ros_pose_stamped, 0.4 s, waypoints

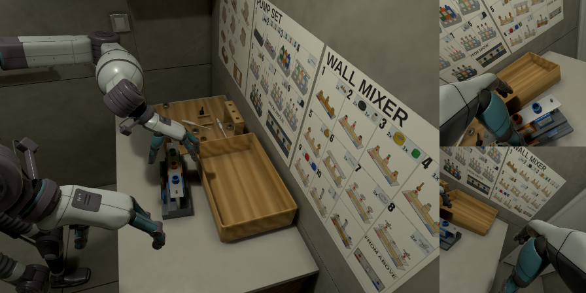R 613 -354 1210, 1 0 -100, 100 0 1, 119, tips 21 -14 152, 30 130 154, 6 130 154. L 701 8 1055, -1 -5 -100, -100 -9 2, 119, tips 21 13 152, 33 -130 154, 9 -130 155. Camera 765 -637 1711, 10 72 -69, 99 -11 2
right_pose: {position: {x: 0.6127, y: -0.3540, z: 1.2101}, orientation: {x: 0.707, y: 0.707, z: 0.003, w: 0.001}}
right_gripper: {position: 0.1190}
right_thumb: {thumb_x: 0.0213, thumb_y: -0.0137, thumb_z: 0.1519}
right_index: {index_x: 0.0299, index_y: 0.1297, index_z: 0.1536}
right_middle: {middle_x: 0.0058, middle_y: 0.1303, middle_z: 0.1545}
left_pose: {position: {x: 0.7006, y: 0.0084, z: 1.0546}, orientation: {x: 0.737, y: -0.675, z: 0.011, w: 0.021}}
left_gripper: {position: 0.1190}
left_thumb: {thumb_x: 0.0214, thumb_y: 0.0132, thumb_z: 0.1520}
left_index: {index_x: 0.0335, index_y: -0.1296, index_z: 0.1537}
left_middle: {middle_x: 0.0093, middle_y: -0.1298, middle_z: 0.1546}

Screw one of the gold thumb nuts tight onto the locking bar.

right_pose: {position: {x: 0.6124, y: -0.3538, z: 1.2099}, orientation: {x: 0.707, y: 0.707, z: 0.000, w: 0.000}}
right_thumb: {thumb_x: 0.0212, thumb_y: -0.0135, thumb_z: 0.1519}
right_index: {index_x: 0.0300, index_y: 0.1295, index_z: 0.1536}
right_middle: {middle_x: 0.0057, middle_y: 0.1302, middle_z: 0.1545}
left_pose: {position: {x: 0.7076, y: 0.0256, z: 1.0659}, orientation: {x: 0.737, y: -0.676, z: 0.010, w: 0.016}}
left_gripper: {position: 0.1064}
left_thumb: {thumb_x: 0.0215, thumb_y: 0.0029, thumb_z: 0.1531}
left_index: {index_x: 0.0341, index_y: -0.1217, index_z: 0.1543}
left_middle: {middle_x: 0.0092, middle_y: -0.1223, middle_z: 0.1546}
